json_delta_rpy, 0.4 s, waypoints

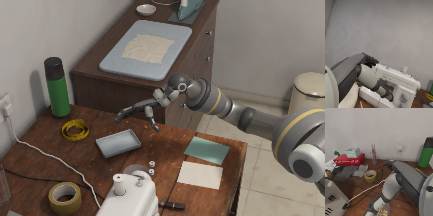R 559 -542 1017, 52 53 -67, 72 -69 2, 81, tips 13 -31 89, 18 110 90, 3 110 91, -11 111 87, -25 104 71. L 567 29 1090, 19 -92 -33, -91 -4 -41, 81, tips 13 10 103, 18 -89 104, 3 -89 105, -11 -90 102, -24 -88 86. Camera 980 517 1970, -35 -71 -61, -90 44 0

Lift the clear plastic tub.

{"right": {"position": {"x": -75.4, "y": -57.4, "z": -80.8}, "rotation": {"roll": -2.9, "pitch": 3.9, "yaw": -5.5}, "thumb": {"thumb_x": -0.1, "thumb_y": -0.1, "thumb_z": 0.0}, "middle": {"middle_x": 0.1, "middle_y": 0.0, "middle_z": -0.1}, "ring": {"ring_x": 0.1, "ring_y": 0.0, "ring_z": -0.1}, "little": {"little_x": 0.0, "little_y": 0.5, "little_z": -1.6}}, "left": {"position": {"x": -0.3, "y": 0.0, "z": 0.4}}}
